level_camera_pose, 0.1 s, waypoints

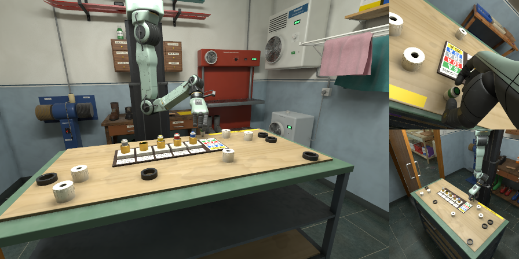R 35 256 891, 0 100 1, 9 1 -100, 20, tips 22 28 129, 23 83 131, 8 52 89, -13 49 80. Base. Camera 300, 0 27 96, 100 2 0
R509564473500600501509501400020t500500500i500500500m500500500r500500500 B500500500

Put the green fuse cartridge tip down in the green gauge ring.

R509565473500600500510500401018t500501499i500498499m500501500r500499499 B501500500
